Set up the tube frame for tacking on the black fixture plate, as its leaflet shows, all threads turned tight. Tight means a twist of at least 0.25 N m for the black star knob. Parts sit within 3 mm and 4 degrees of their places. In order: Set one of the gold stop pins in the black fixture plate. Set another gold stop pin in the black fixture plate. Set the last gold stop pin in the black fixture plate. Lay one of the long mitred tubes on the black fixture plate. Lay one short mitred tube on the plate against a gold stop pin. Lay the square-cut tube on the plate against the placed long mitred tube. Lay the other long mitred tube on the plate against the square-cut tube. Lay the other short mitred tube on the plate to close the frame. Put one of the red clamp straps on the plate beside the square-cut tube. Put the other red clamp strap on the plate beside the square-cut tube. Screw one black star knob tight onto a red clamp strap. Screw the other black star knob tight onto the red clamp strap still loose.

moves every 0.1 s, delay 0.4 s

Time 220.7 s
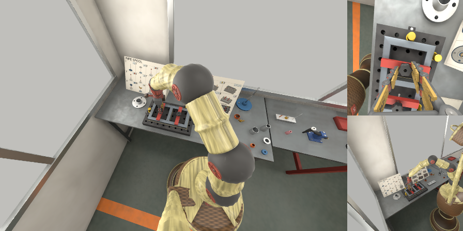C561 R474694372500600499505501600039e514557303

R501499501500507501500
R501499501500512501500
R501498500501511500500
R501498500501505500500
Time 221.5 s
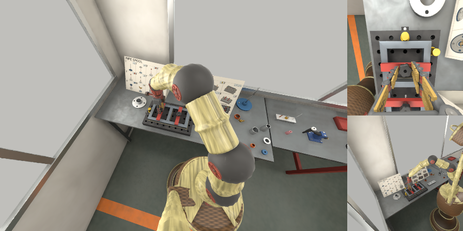C561 R474694372500600500523500597039e514557302

R502498500500516500500
R502498500500508500500
hold
hold
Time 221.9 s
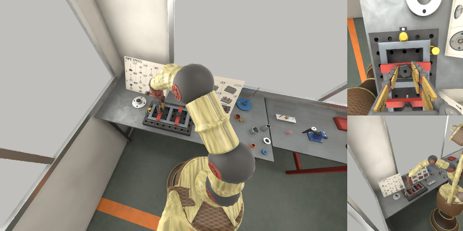C561 R474694372499600500531500595039e515557302

R501498500
R501498500500501500516
hold
hold
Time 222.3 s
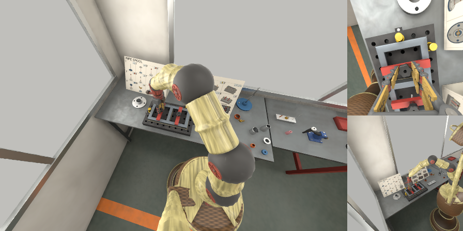C561 R474694372499600500540501592039e515557302

hold
hold
hold
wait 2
R500498499
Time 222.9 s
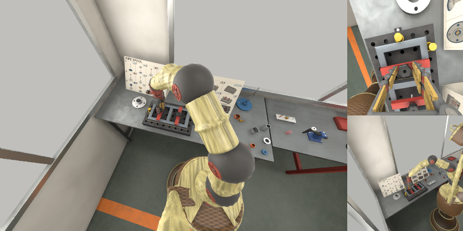C561 R474694372499600500541501591051e514557302

hold
hold
hold
R501492499501500500535
R501485499
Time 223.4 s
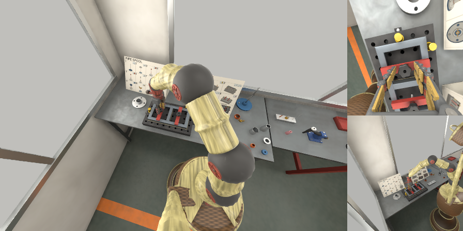C561 R474694372499600500541501591055e514557302

R501472499500500500500
R502462497
R505452494
R509449487
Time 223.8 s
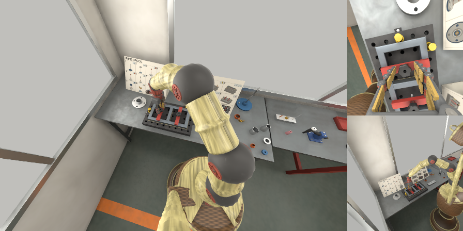C561 R474692372499600500541500591055e515556301

R513454478
R517463471
R517474471
R515481475
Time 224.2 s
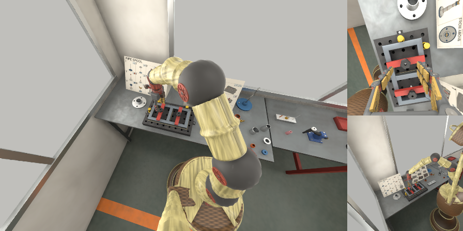C561 R475677370499600500541500591078e518550296

R510488482
R506492489
R503496495
hold
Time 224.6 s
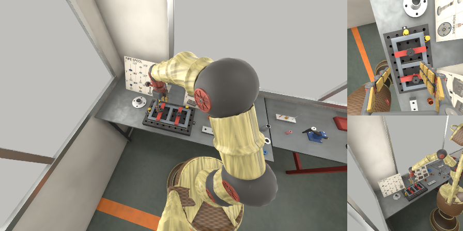C561 R481664361499600501541500591090e525540284

hold
hold
hold
hold
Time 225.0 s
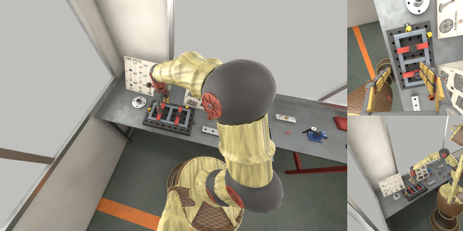C561 R483661357499600500541500591090e528538279

hold
hold
hold
hold
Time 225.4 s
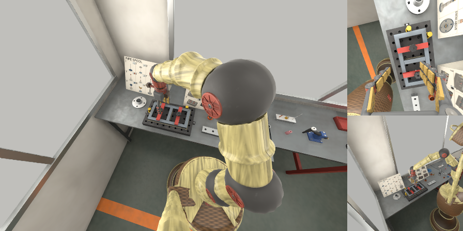C561 R483661357500600500541500591090e528538279

hold
hold
hold
hold
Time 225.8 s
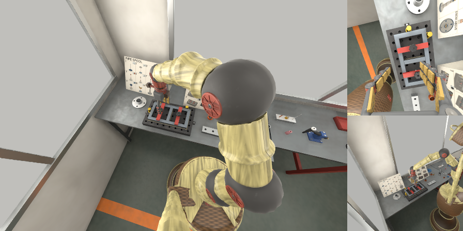C561 R483661357500600500541500591090e528538279

done
